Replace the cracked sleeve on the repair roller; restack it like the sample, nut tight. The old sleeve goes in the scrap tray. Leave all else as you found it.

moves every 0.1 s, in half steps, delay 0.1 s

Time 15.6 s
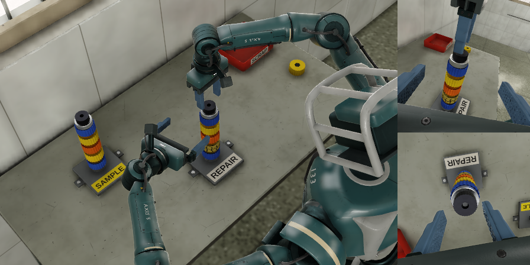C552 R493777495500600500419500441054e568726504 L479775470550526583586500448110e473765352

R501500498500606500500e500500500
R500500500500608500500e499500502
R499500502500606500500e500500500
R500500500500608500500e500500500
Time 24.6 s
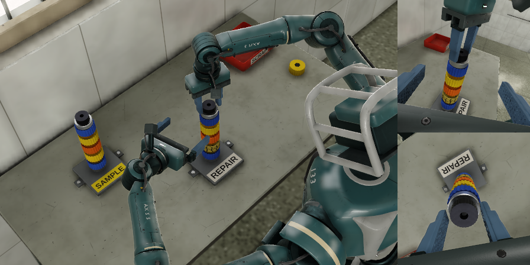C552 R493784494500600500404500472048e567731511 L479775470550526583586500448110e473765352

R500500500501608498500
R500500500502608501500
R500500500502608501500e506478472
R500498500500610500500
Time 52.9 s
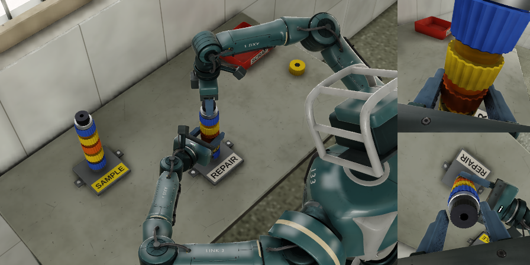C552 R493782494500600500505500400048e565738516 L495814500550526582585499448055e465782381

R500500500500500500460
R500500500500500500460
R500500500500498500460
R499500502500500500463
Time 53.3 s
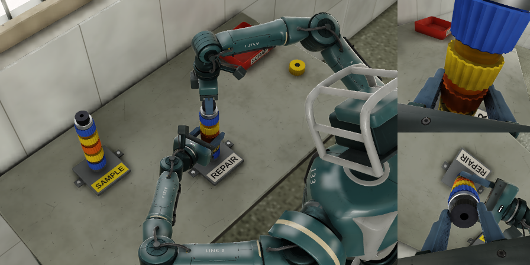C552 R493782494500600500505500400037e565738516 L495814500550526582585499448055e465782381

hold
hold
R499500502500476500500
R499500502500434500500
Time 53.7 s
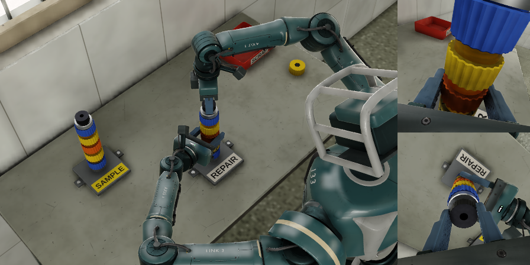C552 R493782494500600500507500400037e565738516 L495814500550526583585499448055e465782381

R499500502500406500500
R500498500500398500500
R500498500500398500500e496510505
R500498500500396500500
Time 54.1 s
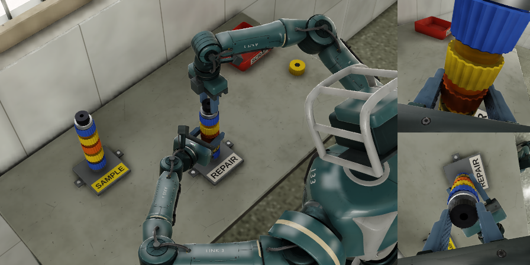C552 R493782494500600500576500435037e563741518 L495814500550526583585499448055e465782381

R500496500500396500500
R500496500500396500500
R500496500500396500500
R500494500500396500500
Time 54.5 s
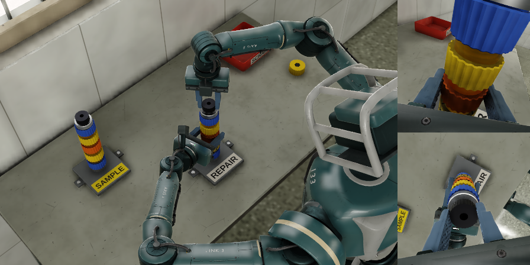C552 R493782494500600500600500508037e562745519 L495814500550526582585499448055e465782381

R500494500500396500500
R502494501500398500500e496506502
R502494501500398500500
R502492501500396500500
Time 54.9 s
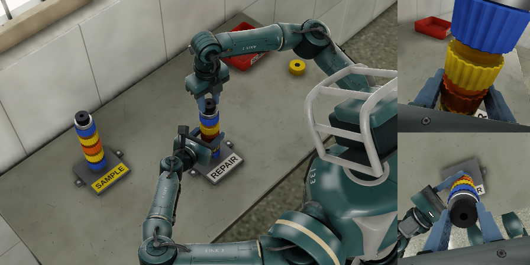C552 R493782494500600500565500576037e561748520 L495814500550526582585499448055e465781381

R502492501498396499500
R502492501498398499500
R500500500500420500500
R498500499500460500500
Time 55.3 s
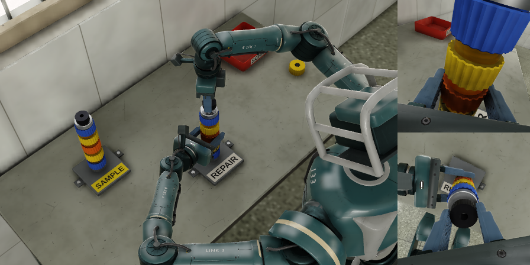C552 R493781494500600500499500600037e560750520 L495814500550526582585499448055e465782381

hold
hold
hold
R500490500
R502480501
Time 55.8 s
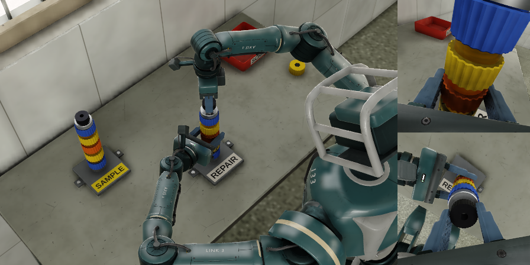C552 R493781494500600500495500600037e560750520 L495814500550526582585499448055e465782381

R514472508500502500500
R530472517500506500500e528478516
R556480531500518500500e562468538 L498500499
R580488546500528500500e580476556
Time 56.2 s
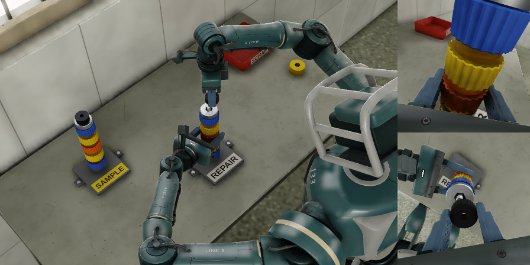C552 R498775496500600500498500600037e567745524 L495814500550525582585499448055e465781381

R594496554500534500500e594482558
R596502552500538500500e600484550
R586516545500540497500e590498543
R569538538500540497500e573514539
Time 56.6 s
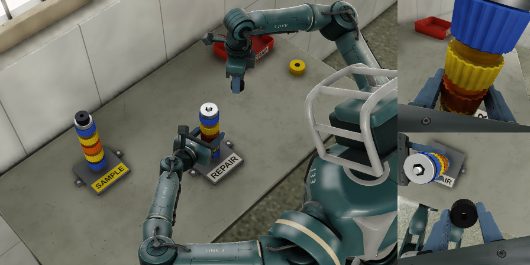C552 R518775508499600500525500597037e588743535 L495814500550525583585499448055e465782381

R544568525501538498500e552526533
R525592513500538500500e533536529
R516606509500540500500e522538524
R514610508500540500500e517538520
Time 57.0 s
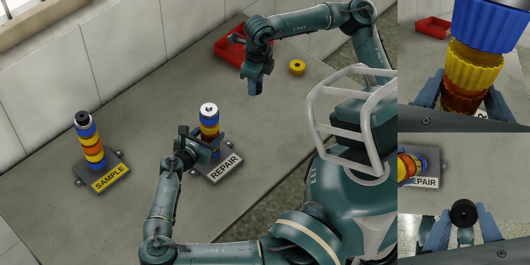C552 R527792512500600500553500585037e596750542 L495814500550525583586499448055e465782381

R514610505500538500500e512546521 L498494499
R514610505500538500500 L498486499
R512612507500538500500 L498472499
R514608505500538500500 L497454500
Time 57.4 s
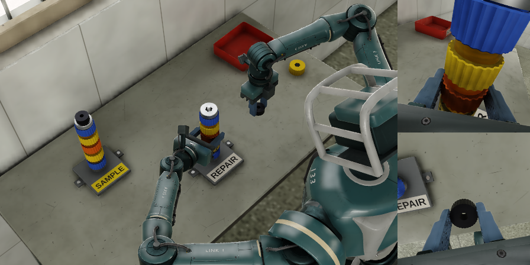C552 R530816514500600500575500566037e598760546 L495813500550526582585499448055e465780381

R514604505500540500500 L497442500e502458494
R512592504500536500500 L497438500502498501500
R508570503500526500500 L497436500
R504546501502516501500e496514502 L496438499
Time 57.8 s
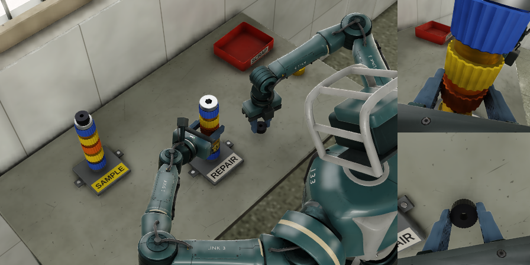C552 R532838515501600500590499543037e598769548 L495803500550526583586499448055e466772380

R502526501502508501500 L496450499
R501512498 L496462499
L496476499
hold
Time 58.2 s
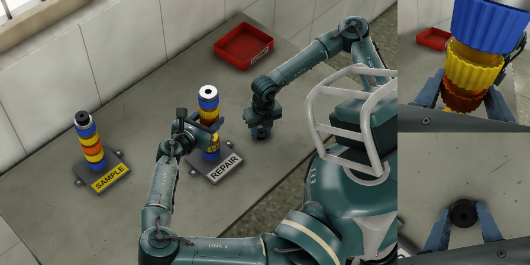C552 R532843516500600500593500538037e598770548 L495795500550526582586499448055e466768380

R500502500
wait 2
R500502500500500500537 L498490499
hold
R500498500 L500488500
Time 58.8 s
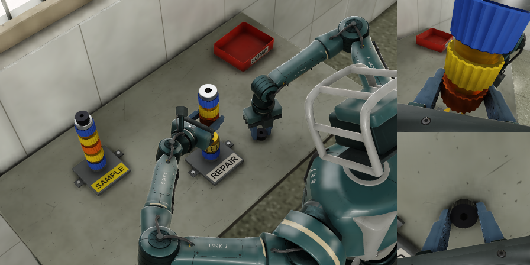C552 R532844516500600500593500538048e598770548 L495795500550526583586499448055e466768380

R501490498 L500484500
R498474499 L498476499
R497462498497502500500 L498470499
R492464494493512502500 L498462499
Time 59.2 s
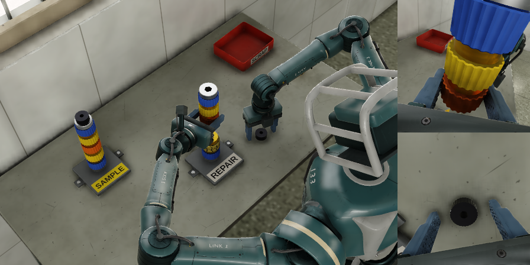C552 R532840516500600500593500537074e598768548 L495792500550526583586499448055e467766379

R487472491488520503500 L498456499
R482478487484526505500 L498454499
R479486485482530507500 L498454499
R477488484480532507500 L498456499
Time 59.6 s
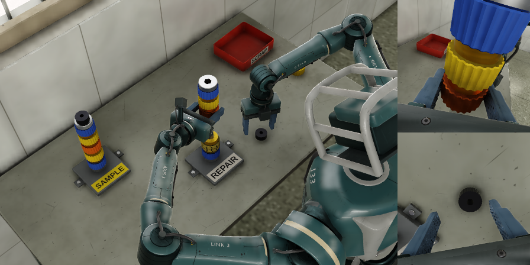C552 R529834513496599490597506522074e600768548 L495784500550526583586500449055e468761379

R477488484480532507500 L500458500
R475486484480534507500e504502501 L502462501
R475486484481534506500e504498501 L501470498
R476486485482532507500 L496480492
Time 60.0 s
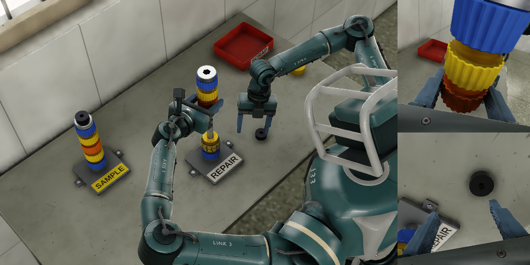C552 R523831510486596477599513495074e601769549 L495776500550526583586500448055e469757379

R476486485481532509500 L491486486
R475486484480534507500 L485490477
R475486484480532507500 L484494468e503500472
R476486485480532507500 L477496456e504504461
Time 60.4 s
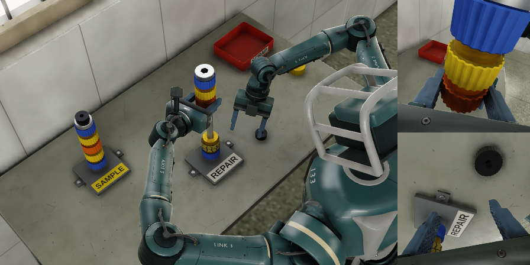C552 R518828506475591468594515468074e603771549 L492774496550526583586500448055e469757374

R476486485480532507500 L472496450e505508456
R475486487481532509500 L468498445e506510450
R475484487481534509500 L467498444e508510451
R475484487480532507500 L470496449
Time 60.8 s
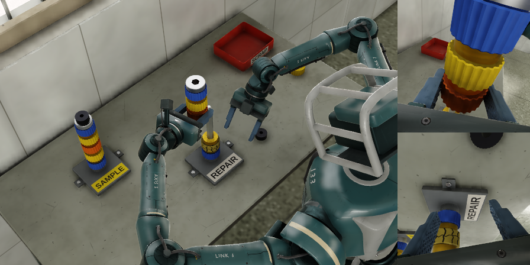C552 R512825503461584463582514444074e605772549 L486774485550526583586500449055e471759363

R475484487480532507500 L476496455
R474486488481534506500 L481496464
R475484490481532506500 L486496472
R477484488481530509500 L490496483
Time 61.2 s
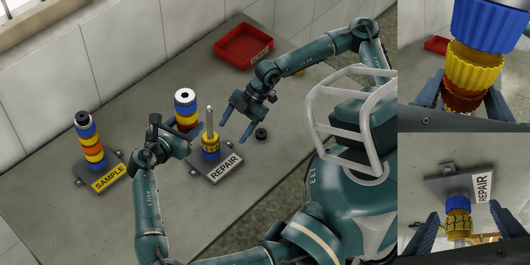C552 R507822501448576462565507424074e605772549 L480774476550526583586500448055e472761356

R480488490484528508500e497492498 L496496492
R485490494488520503500e498486499 L500496497
R491494496493512502500e500492500 L500496500501500498500
hold
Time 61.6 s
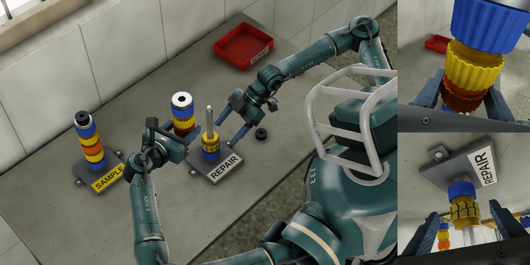C552 R503820499438570464550500413074e605770549 L479774474550526583586500448055e472762356

hold
L501496498500500500500
R500498500
hold
R494500495
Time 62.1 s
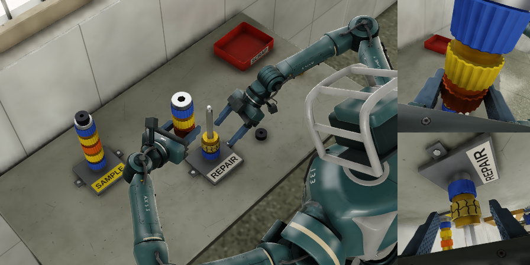C552 R502820499437570465549500413074e605770549 L479774474550526583586499448055e472762356

R483504490
R466506482
R455508477
R458508477
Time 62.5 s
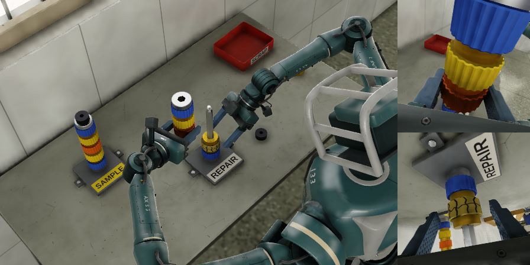C552 R495821495437570465549500413074e597770548 L479774474550526583586499448055e472762356

R469506482
R484502491
hold
R500500500
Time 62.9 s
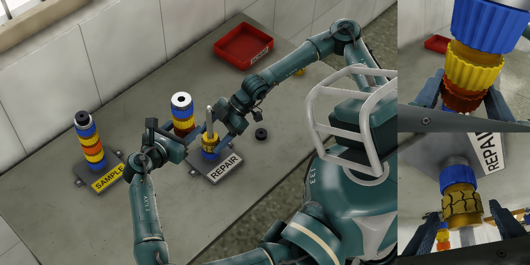C552 R491822493437570465549500413074e592771547 L479774474550526583586499448055e472762356

R500500500500500500460
R500500500500500500460
R502500501500500500460
R502498501500500500460
R502498501500502500460
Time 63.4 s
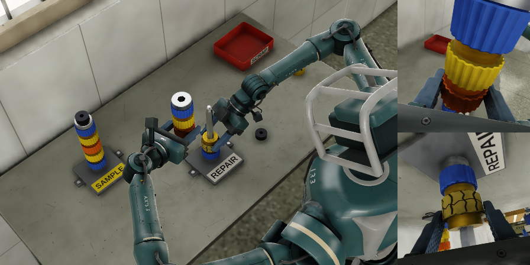C552 R491822493437570465549500413055e591771547 L479774474550526583586499448055e472762356

R500498500500502500490
R501498498500500500490
R501498498500500500490
hold
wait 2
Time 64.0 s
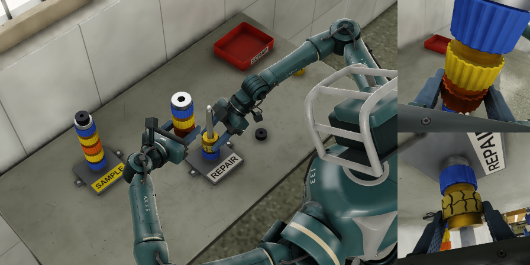C552 R491822493437570466548500412054e591771547 L479774474550526583586499448055e472762356

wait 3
R503498500
hold
hold
R503490500
R503478500
R503454500
R500436500
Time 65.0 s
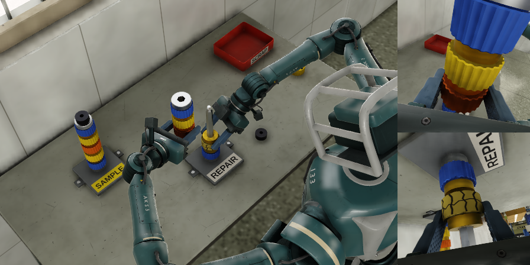C552 R491817493437570465548500412054e592769546 L479774474550526583586499448055e472762356

R500422500e508466496
R502416501e511462495
R502414501e505468494
R502416501e505470494
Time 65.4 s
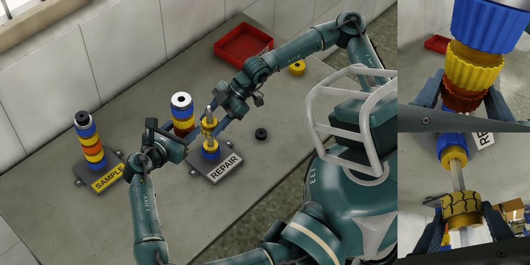C552 R491800493437570465549500413054e593762545 L479774474550526583586499448055e472762356

R502414501e503468492
R502416501e501468491
R500416503e500470490
R501420506499502502500e500474490
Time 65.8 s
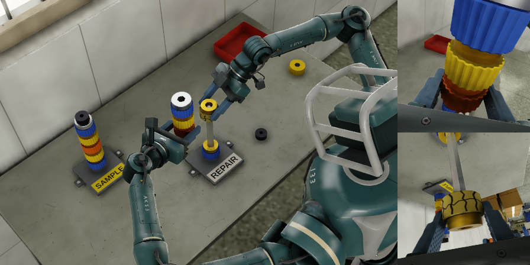C552 R491782493438570465549500413054e594755543 L479774474550526583586499448055e472762356

R505438521499506502500e509480494
R509462539500510500500e520488500
R514492562500518500500e536502509
R520516584500526500500e548512515
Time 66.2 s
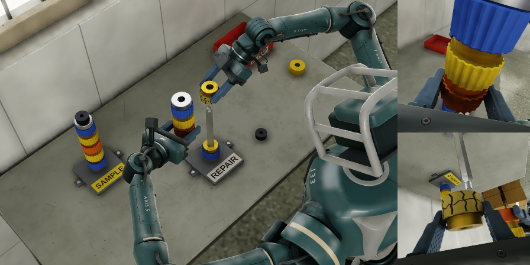C552 R493774501435570470541500409054e598753543 L479774474550526583586499448055e472762356

R524534596500530500500e554520517
R525540602500530500500e554522514
R525544605500530500500e551524512
R527542606502532501500e547522510
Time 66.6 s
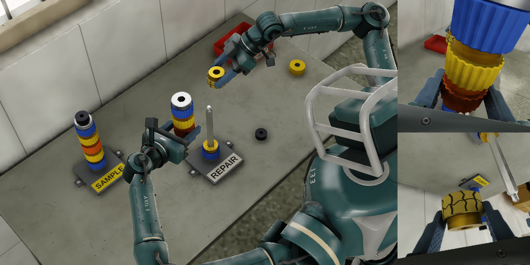C552 R498782524430570486520500402054e609757547 L479774474550526583586499448055e472762356

R527542606502532501500e544522507
R528542604500532500500e538522505
R528542604500532500500e532520504
R528540604500532500500
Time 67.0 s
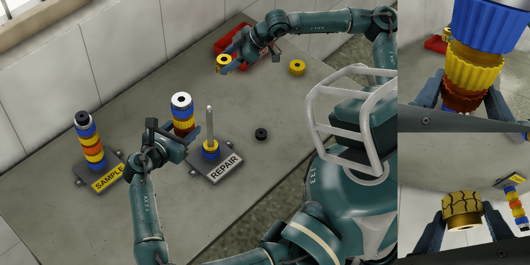C552 R503792547428570503495500400054e618762548 L479774474550526583586499448055e472762356

R528540604500530500500
R528540604502530501500
R530542606503532500500
R529540603501532498500
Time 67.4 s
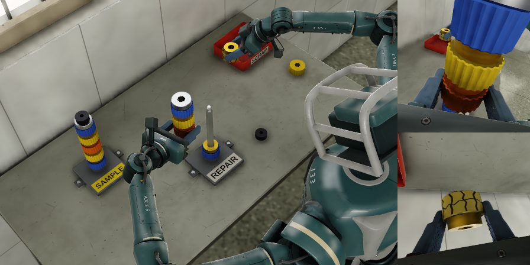C552 R509802571431570520472500404054e622767549 L479774474550526583586499448055e472762356

R529540603500532500500e499508502
R529542603502530501500e493508502
R529538603502530501500e488510503
R529540603500532500500
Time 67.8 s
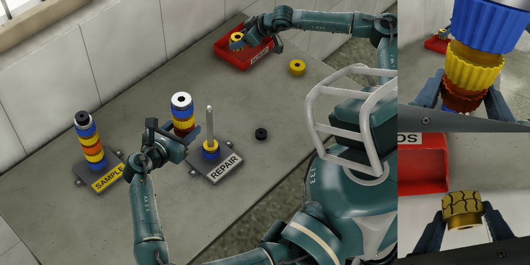C552 R515811594438570536450500413054e621769549 L479774474550526583586499448055e472762356

R528536594500528500500
R523530581502524501500
R518522560502520501500
R512514541500514500500
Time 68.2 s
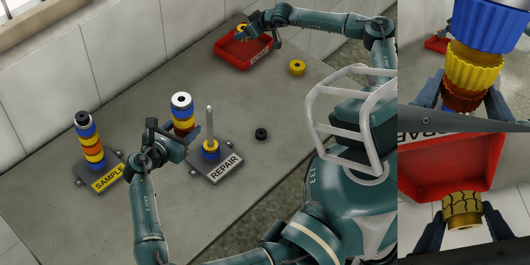C552 R520818611445570546436500423054e617772550 L479774474550526583586499448055e472762356

R506506522
R501498508502502501500
R500496500
hold
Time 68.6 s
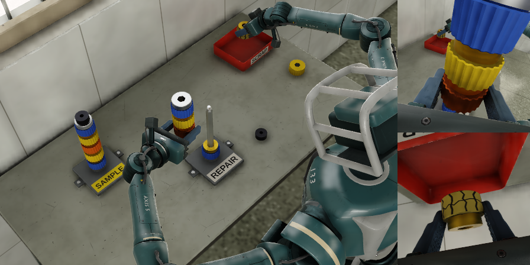C552 R521820615447569549432500427054e614773550 L479774474550526583586499448055e472762356

hold
R501508498
R501524498
R500546497
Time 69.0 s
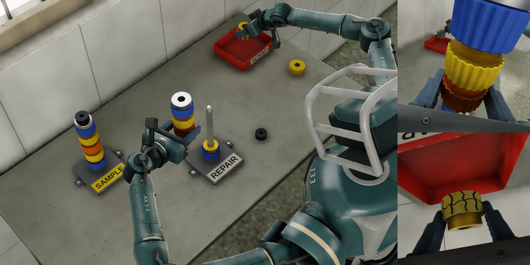C552 R521821615447569549432500427054e614773550 L479774474550526583586499448055e472762356

R497562498
R497562498
R500554497e487514501
R501536498
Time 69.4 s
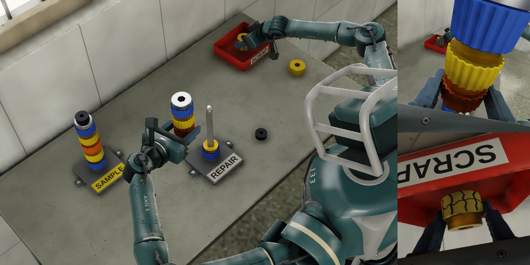C552 R520836615447569549432500427054e612778550 L479774474550526583586499448055e472762356

R501520498
R501508498
R500506500501500498511
hold
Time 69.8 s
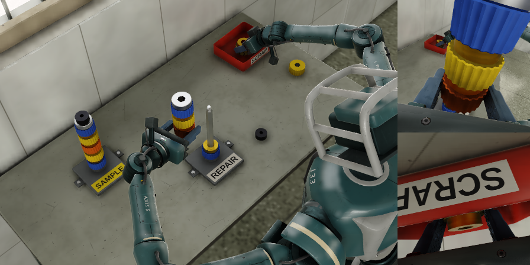C552 R520839615447569549432500427059e611779550 L479774474550526583586500448055e472762356

R502502501
R503498500
hold
hold
R501488498
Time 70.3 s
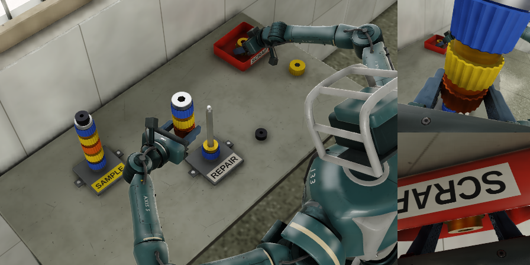C552 R520839615447569549432500427065e611779550 L479774474550526583586499448055e472762356

R501476498
R501470498
R501474498
R503484500
